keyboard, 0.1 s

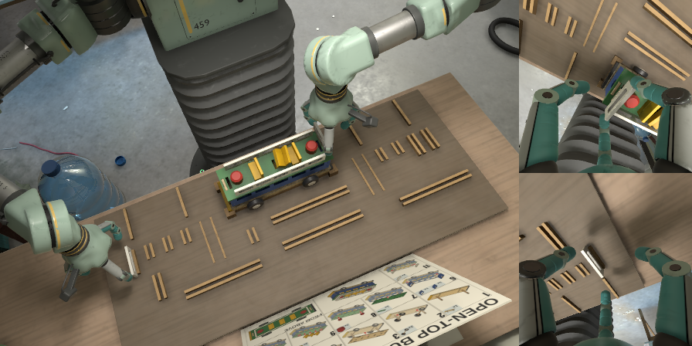R -406 827 208, 0 100 0, -79 0 62, 96, tips 0 -56 147, 48 28 147, -48 28 147. L 88 762 474, 6 100 3, -13 4 -99, 70, tips 0 49 146, 30 -17 145, -39 -25 147. Base. Camera 914, -8 89 44, 100 9 0

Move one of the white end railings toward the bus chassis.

L> x12 middle 0 -1 0
